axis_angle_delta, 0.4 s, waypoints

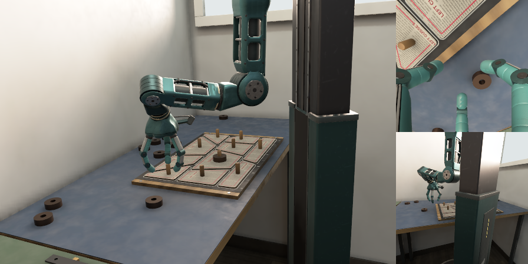R 331 -23 912, 0 -1 -100, 17 99 -1, 64, tips 0 -40 153, 35 20 153, -35 20 153. Base. Camera 287 990 1287, -6 -96 -27, -100 8 -6

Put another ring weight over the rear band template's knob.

position: 3.6 6.4 -4.1; rotation: 0.06 0.00 1.00 10.5; gripper: 6.4; thumb: 0.0 -0.1 0.0; index: 0.1 0.0 0.0; middle: 0.1 0.0 0.0
base: 0.0 0.0 0.0
